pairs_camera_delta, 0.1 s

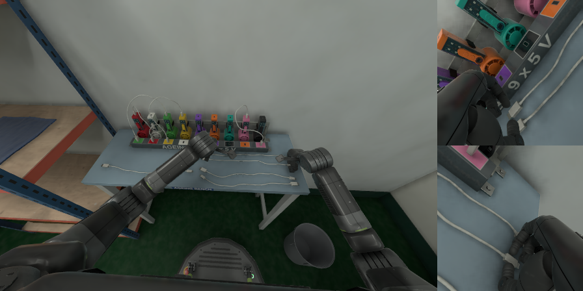R 333 98 686, 10 66 74, 15 -75 65, 4, tips 17 33 107, 18 61 107, 7 43 74, -10 40 66, -22 39 60. L -47 43 686, -20 60 77, -25 73 -63, 10, tips 18 -29 106, 18 -64 108, 7 -43 74, -10 -40 66, -21 -39 59. Base. Camera 580, 0 -65 -76

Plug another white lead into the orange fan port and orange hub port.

R: position x=+0 y=+1 z=+1 rotation rx=-0.2 ry=-0.1 rz=-0.1 grip=-4 thumb thumb_x=+0 thumb_y=+5 thumb_z=+0 index index_x=+0 index_y=-4 index_z=+1 middle middle_x=+0 middle_y=+0 middle_z=-1 ring ring_x=-1 ring_y=+0 ring_z=+0 little little_x=+0 little_y=+0 little_z=-1 | L: position x=+0 y=+0 z=+0 rotation rx=-0.1 ry=+0.0 rz=+0.0 grip=-1 thumb thumb_x=+0 thumb_y=-1 thumb_z=+0 index index_x=+0 index_y=+0 index_z=+0 middle middle_x=+0 middle_y=+0 middle_z=+0 ring ring_x=+0 ring_y=+0 ring_z=+0 little little_x=+0 little_y=+0 little_z=+0 | base forward=+0 left=+0 turn_left=+0.0
